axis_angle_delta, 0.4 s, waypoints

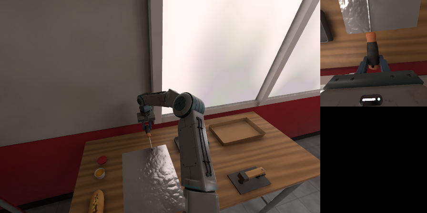R 681 16 117, -4 -1 -100, 5 100 -1, 33. Base. Camera 8 125 768, 78 -24 -57, -29 -96 0

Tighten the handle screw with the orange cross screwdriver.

position: -7.6 -12.1 2.9; rotation: -0.02 -1.00 0.04 10.6; gripper: 0.0
base: 0.0 0.0 0.0
